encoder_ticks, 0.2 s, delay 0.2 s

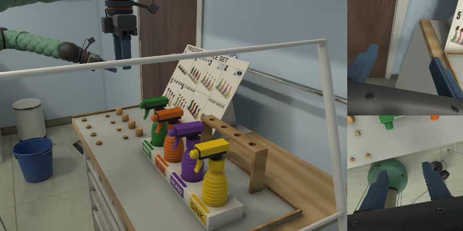R joints 124 41 -105 103 -63 93 41, 718 -152 318, -1 0 -100, 33 -94 0, 50. L joints 85 96 -88 137 27 -51 -107, 646 503 149, 91 10 -40, 12 -99 1, 78. Torso joints 567. Base. Camera 751 -969 498, 11 92 -38, 99 -12 0
3462,2512,856,3225,1329,3102,2511,50,3016,3135,1045,3611,2350,1464,836,78,567,0,0,2048

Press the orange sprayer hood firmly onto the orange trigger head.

3414,2491,830,3128,1284,3082,2435,50,3017,3137,1046,3612,2351,1464,835,78,566,0,0,2048
